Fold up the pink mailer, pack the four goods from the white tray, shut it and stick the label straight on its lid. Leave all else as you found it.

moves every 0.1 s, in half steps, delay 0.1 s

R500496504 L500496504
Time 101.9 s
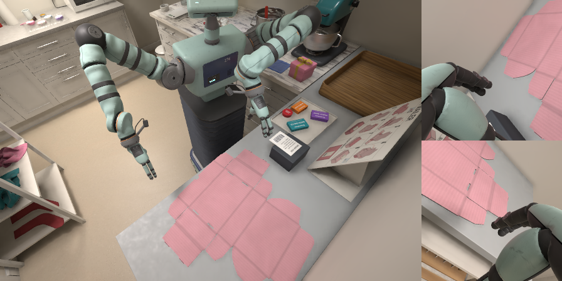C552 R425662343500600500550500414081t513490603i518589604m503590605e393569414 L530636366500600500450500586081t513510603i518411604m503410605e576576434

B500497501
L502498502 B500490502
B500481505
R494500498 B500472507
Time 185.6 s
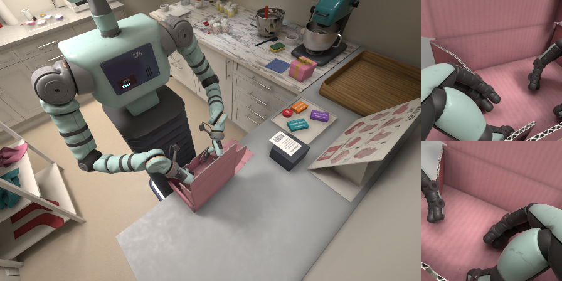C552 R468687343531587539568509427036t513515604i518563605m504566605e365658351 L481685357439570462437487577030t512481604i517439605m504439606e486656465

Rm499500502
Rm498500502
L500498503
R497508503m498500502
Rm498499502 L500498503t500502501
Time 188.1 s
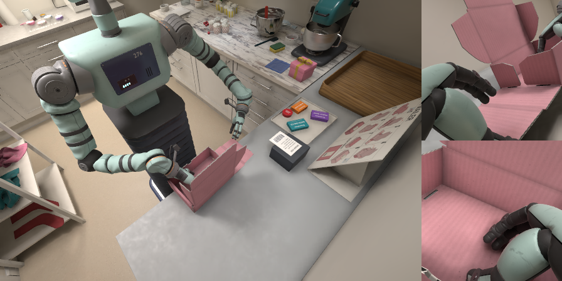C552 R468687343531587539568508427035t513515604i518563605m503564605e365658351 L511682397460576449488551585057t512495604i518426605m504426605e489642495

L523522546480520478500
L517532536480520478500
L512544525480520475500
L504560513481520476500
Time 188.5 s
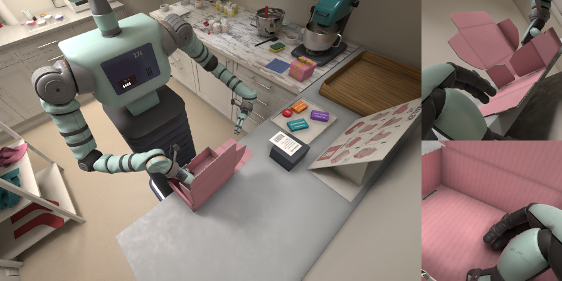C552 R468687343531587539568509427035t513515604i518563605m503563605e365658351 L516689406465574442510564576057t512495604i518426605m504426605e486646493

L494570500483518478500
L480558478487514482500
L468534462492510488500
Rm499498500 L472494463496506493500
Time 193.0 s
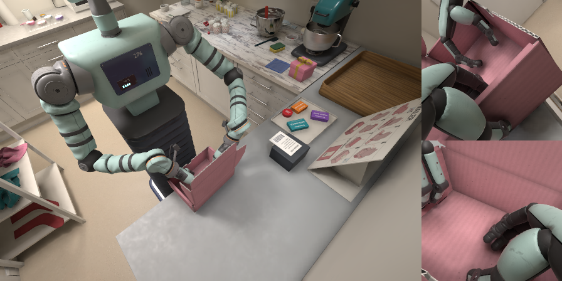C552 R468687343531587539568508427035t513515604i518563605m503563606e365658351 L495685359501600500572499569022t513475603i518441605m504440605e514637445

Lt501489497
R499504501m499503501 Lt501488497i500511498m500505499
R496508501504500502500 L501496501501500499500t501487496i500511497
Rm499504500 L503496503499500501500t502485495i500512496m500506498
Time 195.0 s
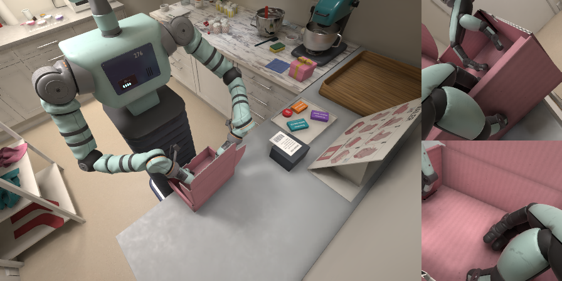C552 R468687343531586540568509427035t513515604i518563605m503563605e365658351 L496684360492599492572512569004t513467602i518451604m504450603e513639449

Rm499503503 Lt504472484i499518492m500508497
R496500501 Lt504470483i499519492
R494488500 Lt504469482i499519491m501508497
R489478491503502500500 L492494491t505468481i499520490m501509496
R480476475501504501500m500501500 L486496478500502500500
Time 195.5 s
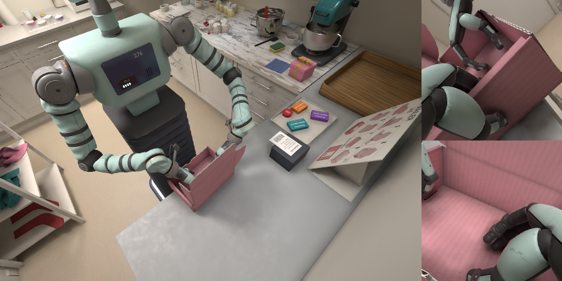C552 R468686343531586540568510427036t513515604i518563605m503565607e365658351 L496684360491599492572512569003t513466603i520451605m503450604e513639449

R472480463500504500500m501498498 L479498465500504500500
R470488457501504499500 L473498455500506500500
R468492456500504500500m501498498 L470498449500506500500i500522489
R468492456500506500500 L469496445500506500500
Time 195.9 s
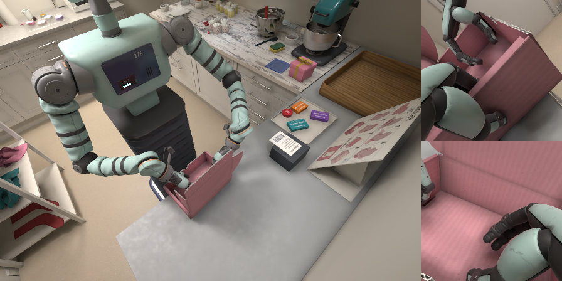C552 R463682336532586540566510425035t513515604i518563605m503564606e361656348 L492684352491599492574512567003t513466603i516451605m504450604e511639441

R472492460500506500500 L471496450499504499500
R477494469500504500500 L476498462499504499500
R485494481 L484496477
R493496495
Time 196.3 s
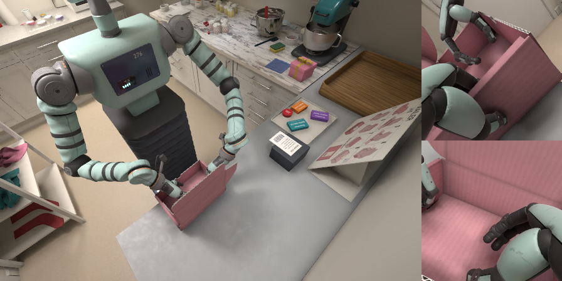C552 R457681326533586538563510423035t513515604i518563605m504563605e356654344 L486684341491599493576512564003t513466603i517451605m504450604e508639430

hold
hold
hold
R500498500 L500498500
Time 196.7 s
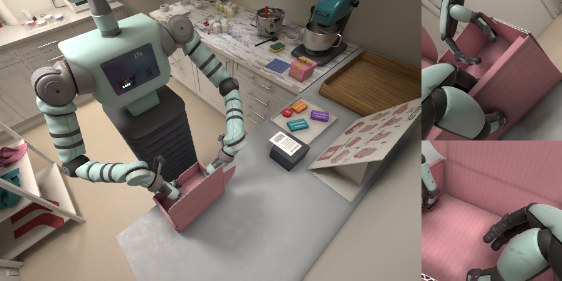C552 R456681326533586538563510423035t513515604i518563605m504563605e355654344 L485684340491599492576512563003t513466603i517451605m504450604e508639429

B500501500
B501508500
B503520500
B505534500
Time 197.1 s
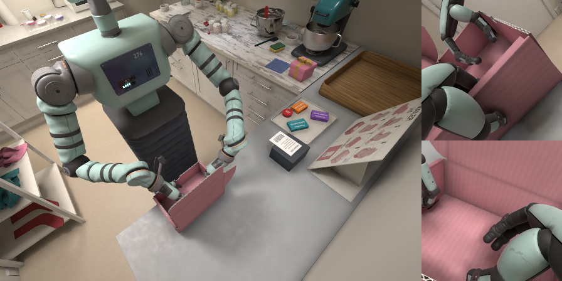C552 R457681326533586539563510423035t513515604i518563605m504563605e357654345 L486684340491599493576512563003t513466603i517451605m504450604e509639429

B507546501
B508554501
R507496507 B508557501
B508557500
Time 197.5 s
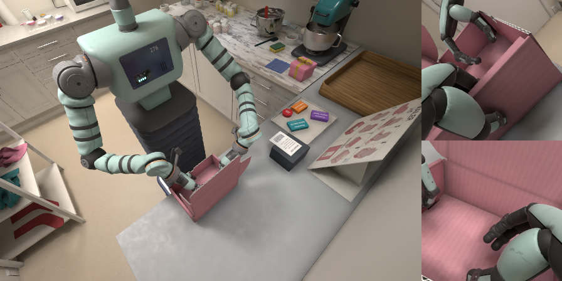C552 R474681336533586538563510423035t513515604i518563605m504563605e374654354 L503684351491599492576512564003t513466603i517451605m504450604e525639440

B507552500
B506543501
B504531501
B502518500
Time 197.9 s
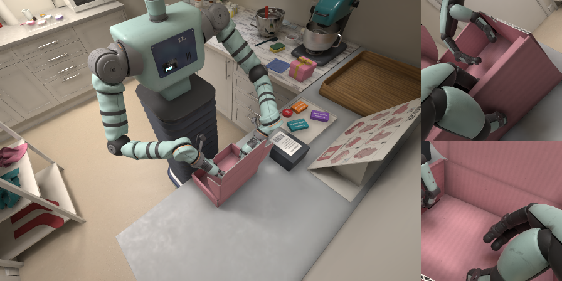C552 R494681349533586538563510423035t513515604i518563605m504563605e392654367 L523684364490599492576513564003t513466603i517451605m504450604e544639452

hold
hold
Lt504469481
hold
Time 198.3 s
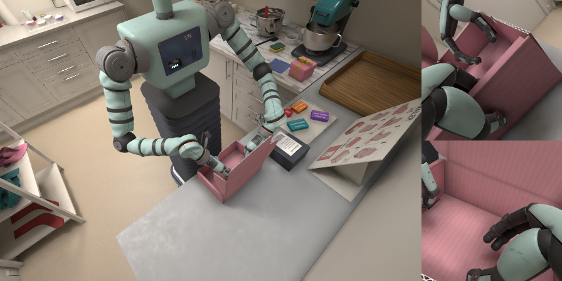C552 R497681351533586538563510423035t513515604i518563605m504563605e396654369 L526684366491599492576512564003t513466603i517451605m504450604e548639454

hold
hold
hold
hold
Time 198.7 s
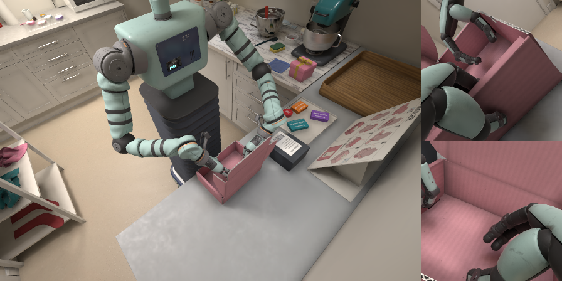C552 R497681351533586538563510423035t513515604i518563605m504563605e396654369 L526684366491599492576512564003t513466603i517451605m504450604e548639454

L496496501
hold
R500498500500498503500t500505500i500495500m500496500 L499498501t502474485i500519491m500508496
R504498499501492510500 Lt501478488i500516493m500507497
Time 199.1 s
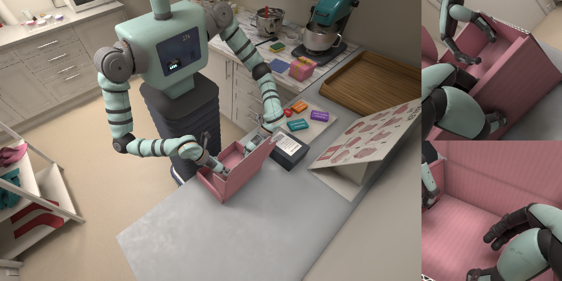C552 R497681351533586538563510423035t513515604i518563605m504563605e396654369 L526684366491599492576512564003t513466603i517451605m504450604e548639454

R507498496500488518500t500505500i500495500m500496500 L501500501t501480490i501515494m500506498
R512498495500484524500t500504500i500495500m500496500 Lt502482492i501513495m501505499
R513498494501480528500t500504500m500496500 L499500501t501483492i499512495
R512498492501480531500t500502500i500499500m500499500 L499502501t500484493i499511496m500504498
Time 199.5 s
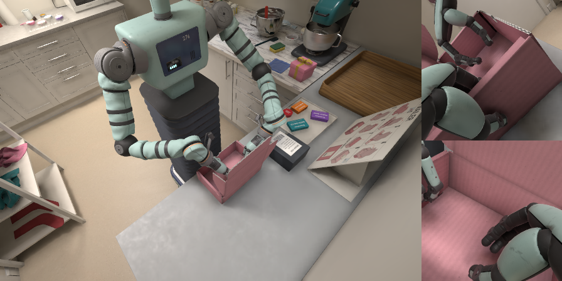C552 R499682350519589541567519429024t513521605i518557605m504558605e402651363 L526684366491599492576512564004t513466603i519450605m503450604e548639454

R512500492500480530500t500508498i500495499m500498500 Lt500485493i499510496
R513502494501480528500t500501500i500499500m499500500 L499504501t500485494
R513502494501480528500t500507499i500495499m500498500
R513504496501480528500t500498501i500502501 L499506501t500486494
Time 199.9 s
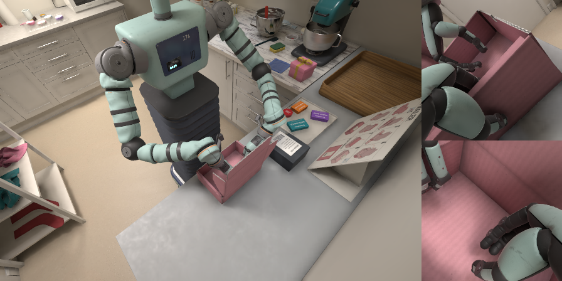C552 R501682348491590543571535440016t513526604i518552605m503556605e414645354 L526685366491599492576512564004t513467603i518450605m503450604e548639454

R511510498500482527500
R510522499500486521500 L499508501i499509497m500503499
R507526499501490513500i500501500
R503524500500496506500 L499510501
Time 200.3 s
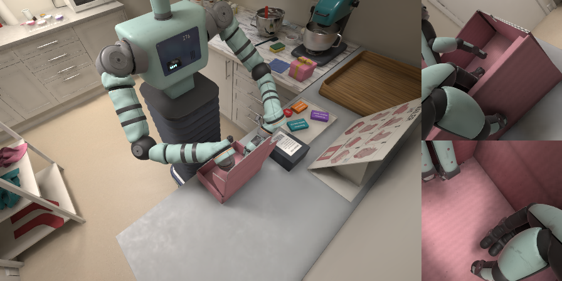C552 R502686348468586541570550450017t513525605i518554606m504554605e426640351 L526685366491599492576512564004t513467603i518450605m503450604e548639454

R497518500 Lt500493497i500506498m500502499
R494516503m500505502 Lt500499500i500501500m500501500
Ri500505501m500507503 Lt500501500i500499500m500499500
Ri500506501m500508504 Lt501502500i500499500m500499500
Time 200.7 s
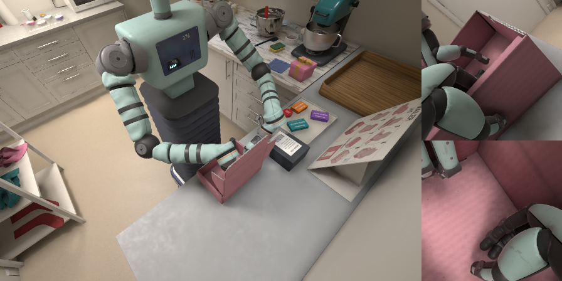C552 R504688347466585539570551451013t513524605i518550604m504549603e429639352 L526685366491599492576512564005t512467602i517449605m503449604e548639454

Ri500507502m499510505 Lt501502500i500498500m500498500
Ri500508502m499512505 Lt500502500i500498500m500497500
Ri500509502m499513505 Lt500503500i500498500
Ri500509502m499514505 Lt500502500m500499500
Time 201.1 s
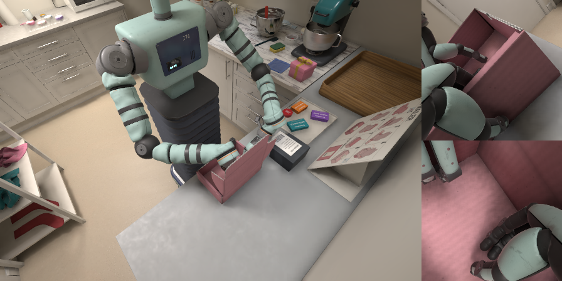C552 R504688347466586539571551451013t513524605i517550604m504549604e429640352 L526686366491599492576512564010t512470603i517447605m503446604e547639454

Ri501510502m499515504 Lt500504501i500499500
Rm499515504 Lt500505502i500499500m501499501
Ri501510502m499516504 L497490500t500509501i500494500m501495501
Ri501511502m499517504 L497472500501496499500t500513501i500489500m500489501
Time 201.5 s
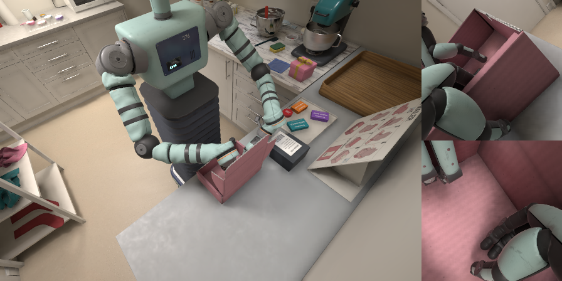C552 R504688347466586539571551451014t513524605i517552604m504550604e429639352 L526686366491599492576512564017t512475604i517445605m503445605e547639454

Rm499518504 L497452503503494497500t500515500i500486500m500486500
Ri501512502m499518505 L494438503504494496500m500490500
Rm499519505 L494436503504490499500
Rm499520505 L496444501504484507500
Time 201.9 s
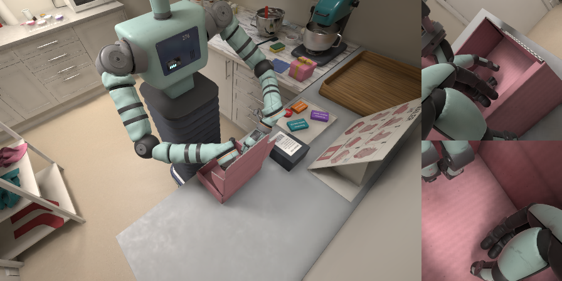C552 R503688347466586539571551451015t513524605i517553605m504551604e429639352 L525675367494600494573509567046t512489604i517431605m503431605e551636455

Ri501512503 L499460501502480514500
Ri502513503m499521505 L500478500502476520500
Rm499522505 L500488500503474524500
L500490500501474526500
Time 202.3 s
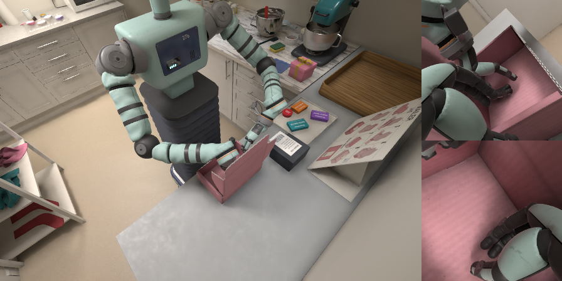C552 R503687347466586539571551450015t513524605i517553605m504551604e429639352 L524668367483598494560515579048t512491604i517430605m503430605e554635458

Ri502514502m499522504 L501494499500474524500
Rm499523504 L503496500502472523500
Rm499524504 L501494499501472526500
Ri502515502 L503496497501474526500
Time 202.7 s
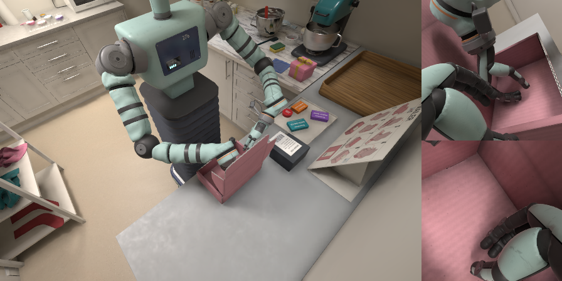C552 R503687347466585539570551450016t513524605i518553605m504552604e429639352 L524666367467594490538524589048t512491604i517430605m503430605e552638463

R496518501 L503498497500474524500
Rm499524505 L502498496500474524500
Rm499525505 L503500495500474524500
Ri502515502 L505502493500472524500e472526520
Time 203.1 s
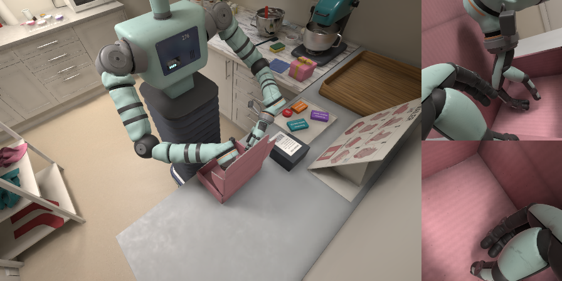C552 R503687347466586539570551450016t513524605i518553605m504552604e429639352 L524666367452586482514528595048t512491604i517430605m503430605e550642468

Rm499526505 L503502492499472523500
Rm499526504 L503504489499472523500
Ri502515502m498527504 L503506489500474524500
L505506490500474524500
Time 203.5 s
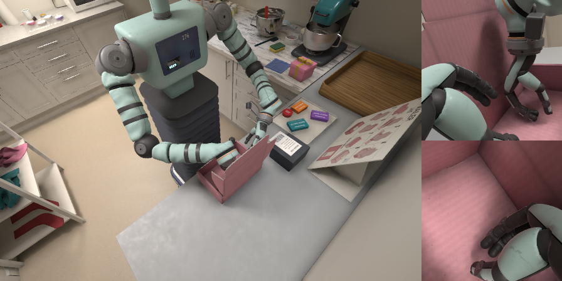C552 R503687347466586539570551450016t513524605i518554605m504552604e429639352 L524666365443576470489529595048t512491604i517430605m503430605e544647472

Ri502515502m498527504 L505506490497472524500
Rm498528504 L503504489497472524500
L503504489499472523500
Ri502516502 L503506489499472523500
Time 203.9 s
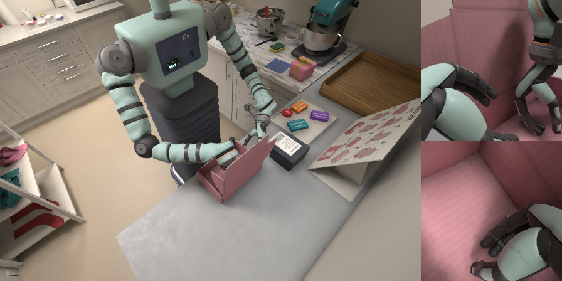C552 R503687347466586539570551450017t513524605i518554605m503553605e429639352 L524667363437564456464526590048t512491604i517430605m503430605e537652474

Rm498529504 L505512490499478520500
L502524493501488510500
L500532494
L502536496
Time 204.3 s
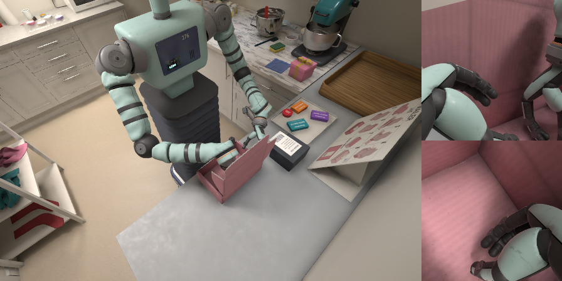C552 R503687347466586539570551450017t513524605i518555605m503553605e429639352 L524670362437557448450521584048t512491604i517430605m503430605e529656476

Rm499529504 L503534497501500501500
L504534499
Rm499529504 L504530499t491503500
Ri502514502 Lt486505501
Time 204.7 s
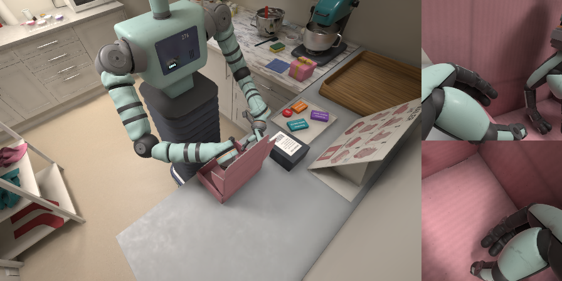C552 R503687348466586539571551450018t513524605i518556605m503554605e429639352 L524675362436557448449520584044t525487604i517430605m504430605e529656475

R506502495501500501500 L505500493500500500500t484505501i500502500m499502500
L505500493t482505500m499503500
R503508495i502509501m499524503 Lt482503499
Ri501506500m499520503 Lt483502499m500501500
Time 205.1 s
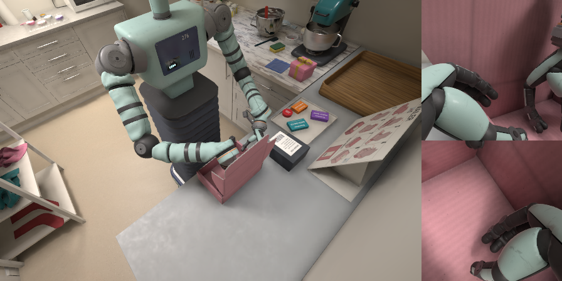C552 R504686347466586538571550450025t513524605i519562607m503561607e429639351 L525675361436556448449519584046t521491605i517432605m503432605e529656475

Ri500504500m499518503 Lt481501499
Ri500502500m499517503 L503504500t479502498i500498500m500498500
Ri499499500m499515503 L503488500t478502497
Ri499497499m499514502 L507470505t479504497i500496500m500496500
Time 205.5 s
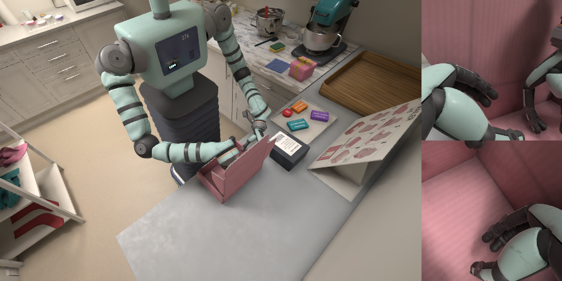C552 R504686347466586538571550450026t513524605i519563607m503561607e429639351 L524674361436557448449519584047t516491605i517431605m503432605e529656475

Ri499496499m499513502 L520456517494500503500t482505497
Ri499496499m499512502 L535452530490496509500t489505497
Ri499495500m499512503 L554464545488492519500t494504498
Ri500496500m499512503 L568480552484488527500t510500502e511490552
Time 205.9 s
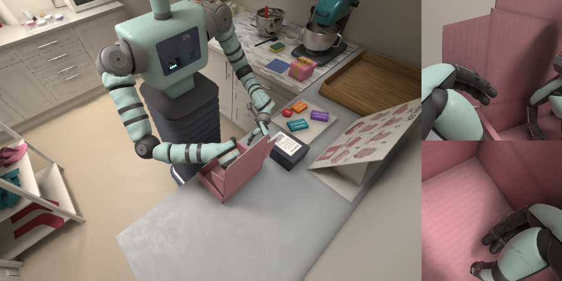C552 R504686347466586538571551450022t513524605i518558606m503558606e429639351 L530665365435551444445520581054t498495602i517428605m503428605e531655479

Rm500511503 L577488552484486530500t514498503e496496544
L579488537484486527500t513497502e493500522
Rm500510503 L580486496486488523500
Ri500499499m500509502 L579484456490490519500t503499500
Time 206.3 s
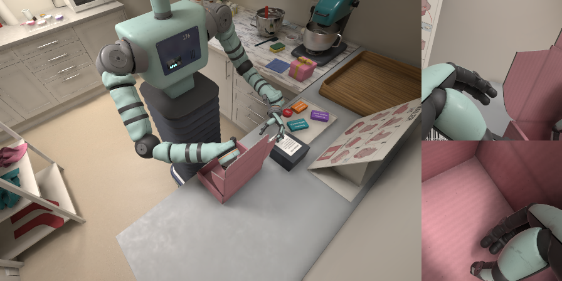C552 R504686347466586538570551450020t513524605i518555606m503558607e429639351 L548662374433529432433516573053t511494604i517428605m503428605e532653488

Rm500508502 L572484430494494514500
Rm500507502 L555484418495496510500
Rm500507502 L507486418497496505500
Rm500507502 L461490433
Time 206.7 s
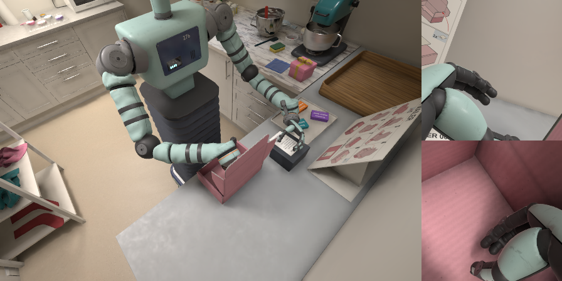C552 R504686346465586538570551450019t513524605i518554605m503557606e429639351 L562659359433518428429513570053t513493604i517428605m503428605e537651471

L436494474500498500500
Rm500507503 L426498513
Rm499506503 L423500528
L422502524t500497500i500503500m500504500
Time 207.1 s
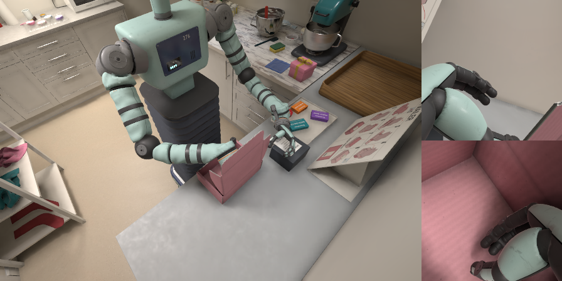C552 R504687346465585539570551450018t513524605i518554605m504555606e429639351 L549658355434518427428512569052t512493604i517428605m503428605e533653469

L423502502t500495500i500505500m500505500
Rm500508502 L430502479t500496500m500505500
L444500467t501497501i500505500m500505500
L458500462t501498501i500505500m500505500
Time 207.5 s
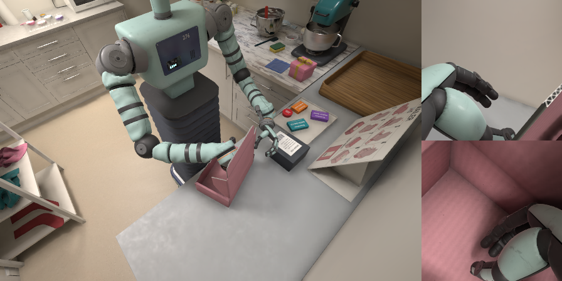C552 R504687347465586538570551450017t513524605i518554605m503554606e429639352 L534659355434518427428512569038t512483604i517433605m503433606e528656473

L469498463t501498501i500505500m500506500
Rm501509502 L476498468t501497500i500505500m500505500
L481500476t501496500i500505500m500506500
L488500481i500505500m500506500e505496485
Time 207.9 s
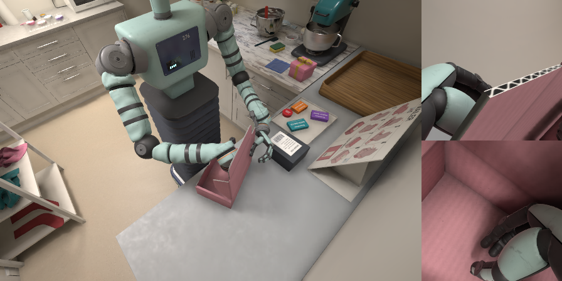C552 R504687347465586538570551450017t513524605i518554605m503554605e429639352 L528659348433518428429512569024t512476604i517439605m503440606e525656467

Ri499501501 L493498490t500498500i500505500m500506500
Lt500497500i500505500m500506500
L499498499t500497500i500505500m500506500
Lt500497500i500505500m500506500
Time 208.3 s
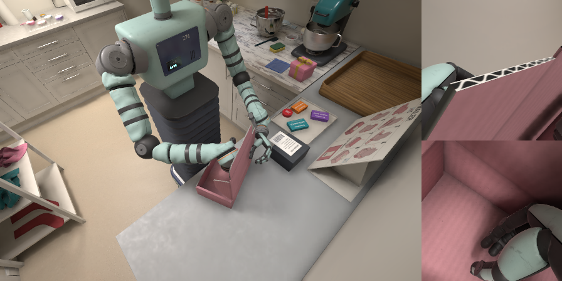C552 R504687347465585539570551450018t513524605i517555606m504554605e429639351 L527659346433518428429512569014t513473604i517445605m503447606e526656466

Ri501500500 Lt500496500i500505500m500506500
Lt500496500i500506500m500506500
Ri501500499 Lt500496500i500506500m500506500
Lt500496500i500506500
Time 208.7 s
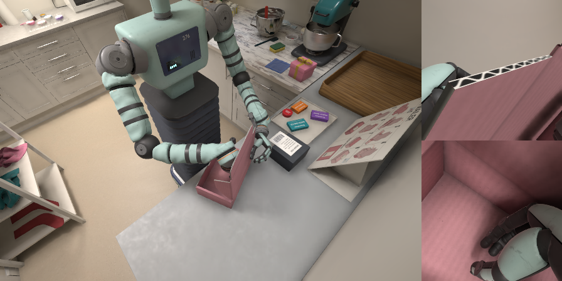C552 R504687347465585539570551450018t513524605i518554606m504554605e429639351 L527659346433518428429512569003t513469604i517451606m503455606e526656465

Lt500496500i500506499m500503499
Lt500498500i500504499
Rm500509503 Lt500495498i500505498m500503498
Lt501488495i500508497m500504498
Ri499500500 Lt501489496
Lt500498499i500502499m500501500
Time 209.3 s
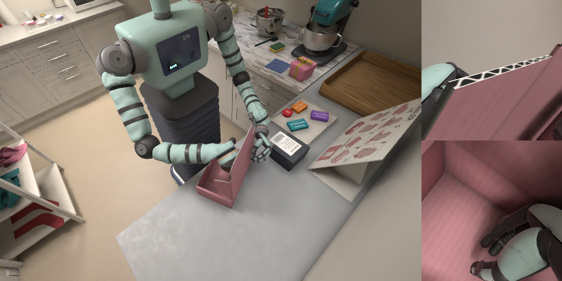C552 R504687347465585539570551450018t513524605i518554605m504554605e429639351 L527659346433518428429512569000t513464604i518457605m503460604e526656465

R497500503 L501498499m500499501
R494490503501496499500 L510498499t500507501i500493501m500491502
R489482502501490499500 L521498503500498500500t500520502i501480502m499482502
R486486496500478500500m500505502 L532496514500492500500t500527500i500473500m500475500
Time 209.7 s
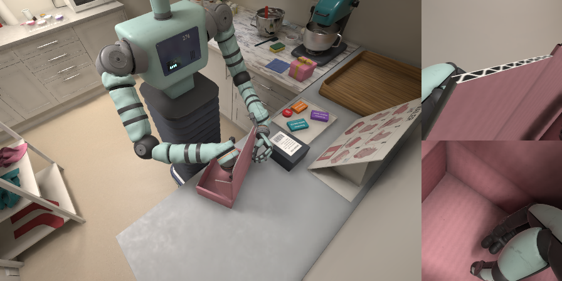C552 R503686347465585538571551452021t513524605i517555605m504560607e428639351 L529659346433518428428512569001t512468604i518454606m503455606e527655465

R485492492500468500500m500496499 L538494528500486500500t500522500i499478499
R485494492501464501500m500492498 L538492536500480500500t500513499m501485499
R486498491501466501500 L536492540500478500500
R488508492501472499500m500496498 L533494543499478499500i500499500
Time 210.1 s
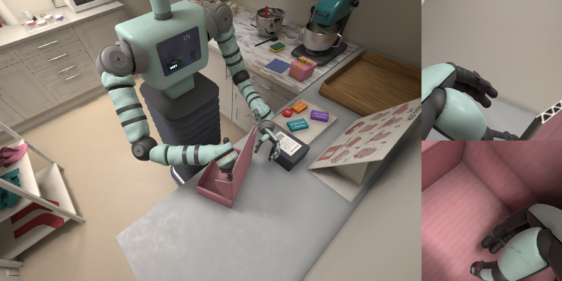C552 R500684344456585529580552471019t513524605i517555605m504557607e427637349 L538659352442518420421512560050t512492605i518428605m503431606e526656470

R490518495501480499500 L530496546499480499500
R495522497500490500500 L525496545499482501500e471510534
R497520500 L520496546499484501500
R494516503 L519496548500486500500
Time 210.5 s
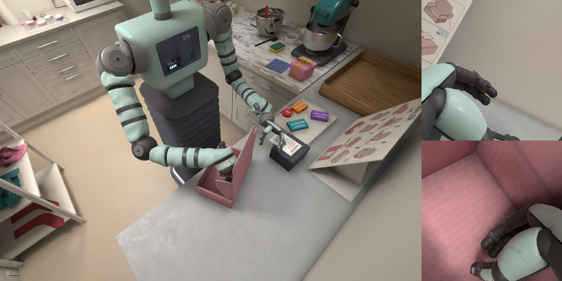C552 R499688343454585524584551481015t513524605i517553604m504550603e427637349 L544658361455518413413512548053t512493605i518428605m503428605e517660477

R491514502500500503500i501503502m500506503 L517496546500488500500
Ri501504502m500508504 L513496545500490500500
Ri501505502m499509504 L512498543500490500500
Ri501507502m499511504 L511496536500490500500
